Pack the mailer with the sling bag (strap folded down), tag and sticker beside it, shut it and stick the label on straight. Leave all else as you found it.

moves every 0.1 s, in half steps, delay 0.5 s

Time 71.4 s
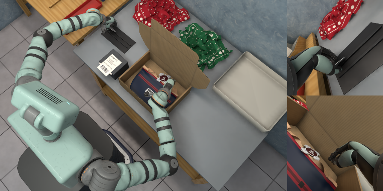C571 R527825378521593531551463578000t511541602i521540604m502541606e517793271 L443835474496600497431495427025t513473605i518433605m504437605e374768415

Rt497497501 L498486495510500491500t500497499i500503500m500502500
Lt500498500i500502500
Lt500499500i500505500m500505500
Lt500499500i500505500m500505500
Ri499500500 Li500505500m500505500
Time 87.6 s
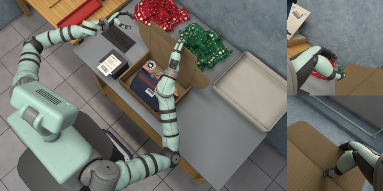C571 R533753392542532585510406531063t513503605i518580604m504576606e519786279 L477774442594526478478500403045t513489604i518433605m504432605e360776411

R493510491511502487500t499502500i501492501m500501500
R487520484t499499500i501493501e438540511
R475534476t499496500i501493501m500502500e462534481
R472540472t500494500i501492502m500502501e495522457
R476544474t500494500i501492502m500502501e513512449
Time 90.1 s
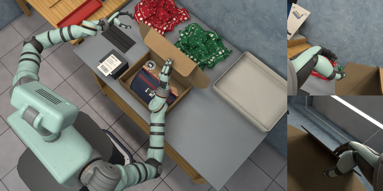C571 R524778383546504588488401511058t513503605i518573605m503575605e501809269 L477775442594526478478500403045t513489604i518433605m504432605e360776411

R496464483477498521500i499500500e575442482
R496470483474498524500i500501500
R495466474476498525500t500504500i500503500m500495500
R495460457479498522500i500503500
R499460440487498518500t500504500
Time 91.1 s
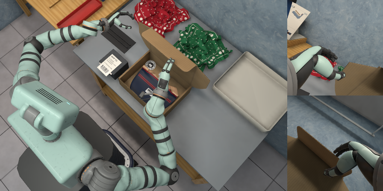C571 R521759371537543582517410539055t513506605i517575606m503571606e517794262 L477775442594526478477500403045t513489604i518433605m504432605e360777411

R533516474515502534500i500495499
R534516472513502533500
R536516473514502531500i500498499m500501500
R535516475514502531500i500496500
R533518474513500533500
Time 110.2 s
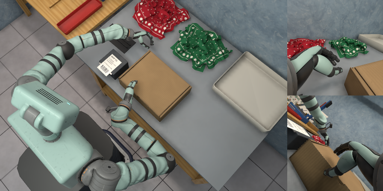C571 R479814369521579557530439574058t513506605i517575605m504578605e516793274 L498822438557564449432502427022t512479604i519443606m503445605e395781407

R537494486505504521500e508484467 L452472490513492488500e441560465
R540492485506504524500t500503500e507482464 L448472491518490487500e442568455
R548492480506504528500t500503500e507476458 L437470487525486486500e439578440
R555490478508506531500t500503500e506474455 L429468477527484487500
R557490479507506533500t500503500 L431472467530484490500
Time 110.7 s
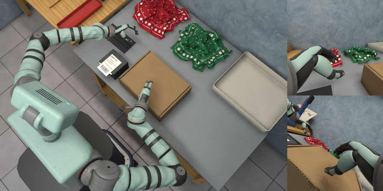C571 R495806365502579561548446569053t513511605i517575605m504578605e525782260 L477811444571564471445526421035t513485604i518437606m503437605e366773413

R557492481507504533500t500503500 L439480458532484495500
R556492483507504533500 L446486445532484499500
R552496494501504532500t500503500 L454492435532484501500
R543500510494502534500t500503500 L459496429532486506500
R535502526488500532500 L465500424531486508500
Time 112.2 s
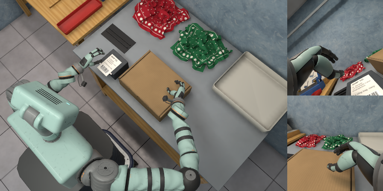C571 R526805367451564559577501564041t513523605i517575605m504578605e533756256 L437802406568555548466582454035t513485604i518438606m503437605e338818339

Rt500503500 L493512495
Rt500503500
Rt500503500 L498498499
R498496499t500504500
hold
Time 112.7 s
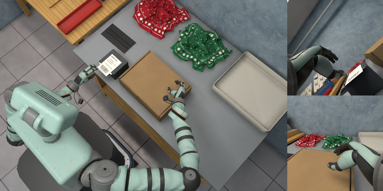C571 R526805367451564559577501564037t513526605i517575605m504578605e533755256 L428810391561550561465587465035t513485604i518438606m503437605e339811307

Rt500504499
Rt500504499 L499500502
Rt500504500
Rt500502500
Rt500502500
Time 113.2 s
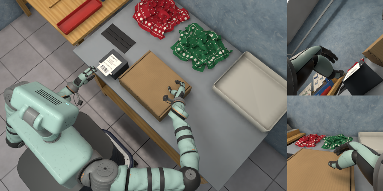C571 R526805367451565559577501564033t513531605i517575605m504578605e533755256 L427812390562550561464587465035t513485604i518438606m503437605e339810306

Rt500506497i500492500m500496500
Rt499501500i500496500m500497500
Ri500494500m500495500
Ri501495500m500495500
Rm500495500
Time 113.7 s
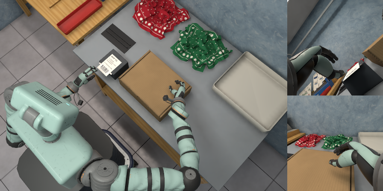C571 R526805367451565559577501564028t513535604i517575605m504578605e533755256 L428812390562550561464587465035t513485604i518438606m503437605e339811306

Ri500495500m500495500
Ri500495500m500495500
Ri500495500m500495500
Ri500495500m500495500
Ri500496500m500495500
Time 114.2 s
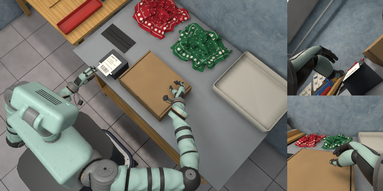C571 R526805367451565559577501564020t512537604i518568605m504572605e533755256 L428812390562550561464587465035t513485604i518438606m503437605e339811306

Ri500496500m500495500
Ri500496500m500495500
Ri500496500m500496500
Ri500496500m500495500
Ri500496500m500496500
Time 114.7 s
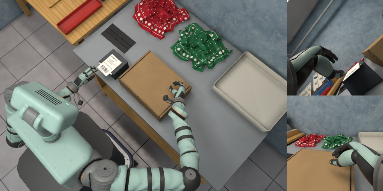C571 R526805367451565559577501564013t512537604i518561605m504565605e533755256 L428812390562550561464587465035t513485604i518438606m503437605e339811306

Ri500495500m500496500
Ri500495500m500495500
Ri500495500
Ri500495500m500495500
Ri500495500m500495500 L499502502
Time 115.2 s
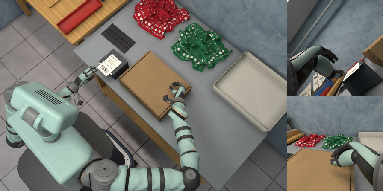C571 R526805367451565559577501564007t512537604i518555605m504558605e533755256 L428812390562550561464587465035t513485604i518438606m503437605e339811306

Ri500495500m500495500 L504512506
Ri500494500m500495500 L508524512
Rm500495500 L513538516
Rm500495500 L518540520
Rt501501500m500495500 L521532523
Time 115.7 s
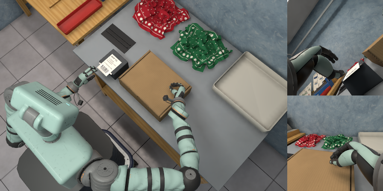C571 R526805367451565559577501564000t512537604i518548605m504552605e533755256 L428812390562550561464587465035t513485604i518438606m503437605e339811306

Rt501509497i499493497m500498499 L521518523500498500500
Rt501505499i499496499m500501500 L518506520
L512500513
Rt501505499m500500499 L504498506
Rm500499499
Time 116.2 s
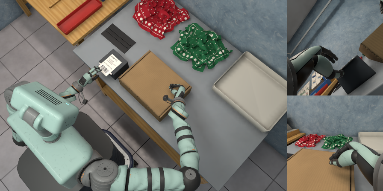C571 R526805367451565559577501564000t512535605i518543606m504544605e533755256 L432821395562550561465587465035t513485604i518438606m503437605e345814308

hold
Lt500495501i500506500m500504501
hold
Li500506500m500505500
Lt500495500i500506500m500506500
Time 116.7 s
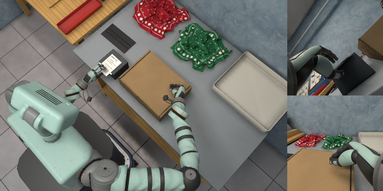C571 R526805367451565559577501564000t511536605i518543606m504544605e533755256 L436823399561550561465587465035t513485604i518438606m503437605e350818312

Lt500494500i500506500m500506500
Li500506500m500506500
Rt501504498i500496499 Lt500495500i500506500m500506500
Lt500494500i500506500m500506500
Rt501503498 Lt500494500i500507500m500506500
Ri500497499 Lt500494499i500507499m500506499
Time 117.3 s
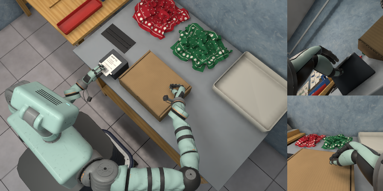C571 R526805367451565559577501564000t511537605i518543606m504544605e533755256 L436823399561550561465587465024t513480605i517444606m503442605e349818312

Rt501504499i500497499 Lt500494499m500506499
Lt500494499i500503499m500505499
Lt500491497i499507497m500502499
Rt501505498 Lt502482493i499514494m501505497
Rt501504498i500498499 Lt503475487i498519490m501508495
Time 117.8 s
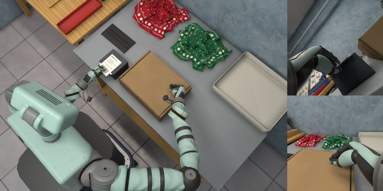C571 R526805367451565559577501564000t511536604i518543606m504544605e533755256 L436823399561550561465587465007t513472605i518453606m503451606e349818312

Lt503477488m501509495
hold
hold
Lt503479489
Li497519491
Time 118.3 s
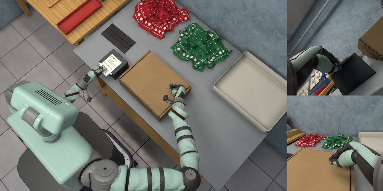C571 R526805367451565559577501564000t511536605i518542605m504544605e533755256 L436823399561550561465587465000t513467604i518456606m503455605e350818312

hold
hold
hold
Ri500501500 L498496499
L498482499
L497466501
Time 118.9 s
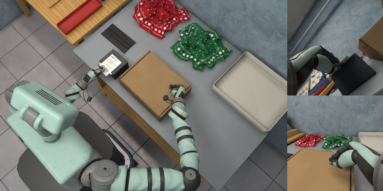C571 R526805367451565559577501564000t511535604i518540605m504544605e533755256 L436823399562549562465587465000t513465603i518457606m504455605e350818312

L499452502
L504440506
L513432516e497514552
Rt501504498 L519428522e508518563
L523422524e518520571
L520426520t505480490e521516568
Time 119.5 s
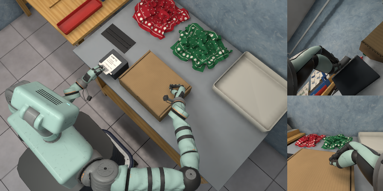C571 R526805367451565559577501564000t511535604i518541605m504544605e533755256 L436819399561550561465587465000t513465603i518458605m504457604e348818314

L512444513e519510552
L506466507e514506531
L502484501e508504512
L498494499e503502503
Le502500501
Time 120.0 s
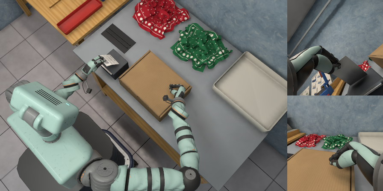C571 R526805367451565559577501564000t511535604i518541605m504544605e533755256 L440803403561550561465587464000t512465603i518458605m504456604e348821329

Ri501501500
L505498498
L519496494
Rt500504499i500501500 L543494488498500499500
L569494481497500497500e567512510
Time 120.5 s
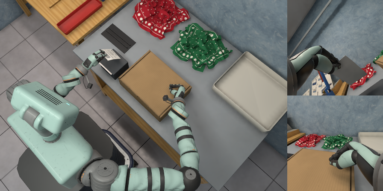C571 R526805367451565559577501564000t511535604i518541605m504544605e533755256 L443793406561550561465587464000t513465603i518458605m504456604e351823337

L588492478497498497500e574510524
Rt501504499 L593490475497498497500e577506529
L595492470497500497500e577500529
L593494465497500497500e572496530
L589496457e568492530
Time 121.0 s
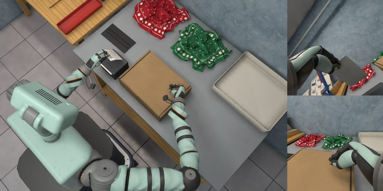C571 R526805367451565559577501564000t511535604i519540605m504544605e533755256 L448792405561550561465587464000t513465603i518458605m504456604e357824336

L586500449498500499500e563490530
L581502443t505481491i498518490m500508495e561488532
L577504439e561484532
L570508441e558482528
Re500492504 L556510449e548480525
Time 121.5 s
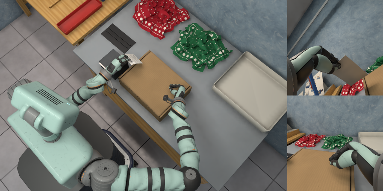C571 R526805367451565559577501564000t511535604i519540605m504544605e533755256 L475791397562550561469587461000t513465603i518458605m504456604e378825343

L538518463e531484525
L514530480e509492521
R492498505 L494538487e489504507
R486498514 L480544484e475510493
R476498529 L476550480e470512489
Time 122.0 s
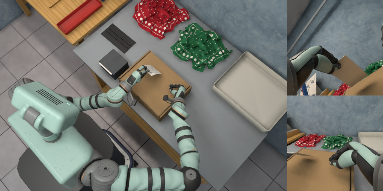C571 R526805367451565559577501564000t511535604i519540605m504544605e533755256 L498793382561550561469587461000t513465603i517458605m502457604e395821350

R459500551503500499500 L477552481e472510489
R451508562 L482550487e479508492
R449524560 L488540491e486504497
R456534548 L493526495
R469534531 L494510498
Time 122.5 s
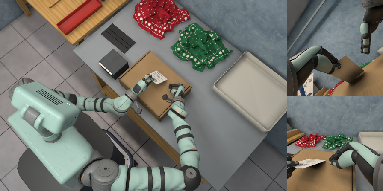C571 R525805369451565559577501564000t511535604i519541605m504544605e533755258 L501802375562550561469586460000t513465603i517458605m502457604e396821353

R481530516
R490526505
R496516500
R497508501
R496502499
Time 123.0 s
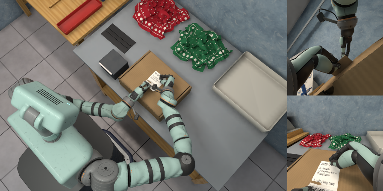C571 R514811383451564559577500564000t511535604i519541605m504544605e530766272 L498815371562550561469587461000t513465603i517458605m502457604e390823351

R493494491
R489486483
R482478474 L498496499
R478486468
R480502473
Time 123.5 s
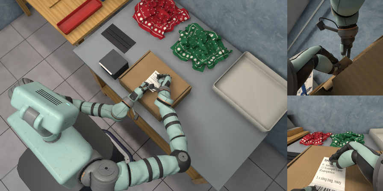C571 R511816386451564560577499564000t511535604i519541605m504543603e527772274 L497815371562550561469586461000t513465603i517458605m502457604e390823351

R487514484500500500500e497512490
R490518492e496512499
R493514497 Lt503489496i500510495m501504498
R496510499 Lt500499500i500501500m500501500
R496508499 Lt500501500i500499500m500499500
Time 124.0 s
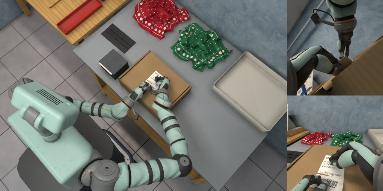C571 R508813380452564559577500563000t511535604i519541605m504544605e528772269 L497815371562550561469586460000t513465603i517458605m502457604e390823351

Lt500501500i499498500m500498500
Rt501504499 Lt500502499i500498499m500498499
Lt500502500i500497500m500497500
Ri500499500 Lt500507500i499491500m500493500
Lt500509501m501493501
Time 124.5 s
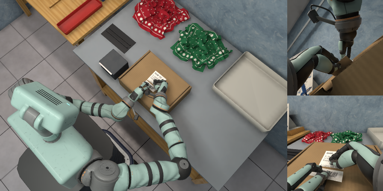C571 R507816378452564560577499563000t511535604i519541605m504544604e528774267 L497815371562550561469586460000t513466604i519458605m502457604e390823351

Lt501509501i500494500m501495501
Rt501504499 Lt501508501
Li501499500m501499501
Ri499498499 L501496503497500503500
L501496503490500509500t501503501
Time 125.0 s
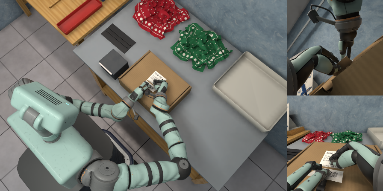C571 R506816378452564560577499563000t511535604i519541605m504543603e528774267 L497815371562550561469586460003t512469603i518454605m502453604e390823351

Rt501504499 L503494503486500514500
L504494506485500516500t501501501e513496494
L504494506485500516500e517494506
L504494506486500514500t501499500e519494512
L502496505489500511500t501498500e517494511
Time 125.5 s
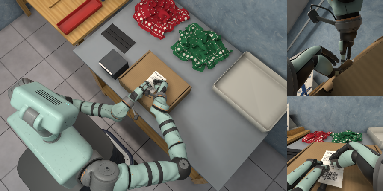C571 R506816378452564560577499563000t512536604i519542606m504543603e528775267 L497815371561551560468586459018t512478604i518448605m503448605e390823351

L498496499493500508500t501497500e509496510
L490494492t501497500
L482494485t500496500e491502501
L477494481e486504497
L476494480e485506490
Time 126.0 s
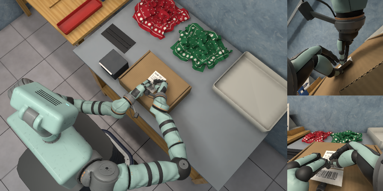C571 R506816378452564560577499563000t512536604i519542605m504543603e528774267 L498815372553567552456574449019t512479605i518448605m504448605e393822350

L479496481e487506489
L486496486e493502491
Le497500497
hold
hold
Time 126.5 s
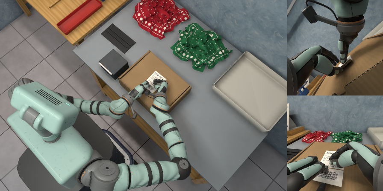C571 R506816378451564560577499563000t512536604i519542605m504543603e528774267 L495814369550571550454571446015t513475605i518448605m504448605e392822351

L485490505501502498500t499505500i500495500m500495500
R498504499 L470482510503508497500t499511500i500489500m500489500
R497492497 L452472518507514494500t499513500i500487500m500487500
R492480493t501504499 L434462526509520493500i500491500e426498566
R475474482 L422456530512522492500e412486580
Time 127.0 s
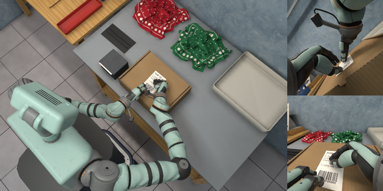C571 R506816378451564560577499563000t512536604i519542605m504543603e528774267 L492814366550571550454571446014t513474605i518448605m504448605e390823349

R459476472 L419454533512524492500e404474583
R461494472 L420456540510524491500e399458586
R471514480 L424460548509522493500e397442585
R484524492 L432468560506518496500e399428579
R493524497 L438474568503516497500e401416569
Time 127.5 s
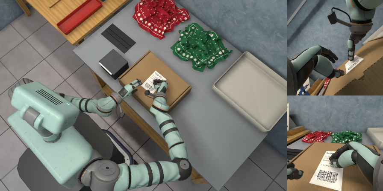C571 R506815377451564560577500563000t512536604i519542605m504544605e528773267 L482808370558567547451575454037t512485605i518436605m504436605e378823358

R496514499 L442480574503516497500e405408554
L447482576503514499500e416410536
L452484576500512500500e430420521
R499504497 L456486571500510500500e442436506
L467490552500508500500e461462496
